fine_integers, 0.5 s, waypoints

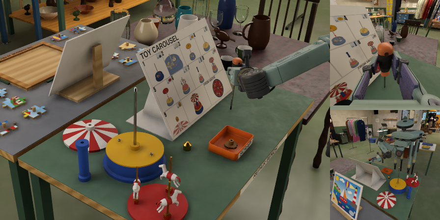R 689 -165 164, 67 -68 -30, -71 -70 0, 33. Base. Camera -20 1034 835, 55 -65 -52, -74 -67 4
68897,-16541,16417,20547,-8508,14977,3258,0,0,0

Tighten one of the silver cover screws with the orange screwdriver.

69013,-16735,16066,22416,-9288,12917,2778,1,5,2
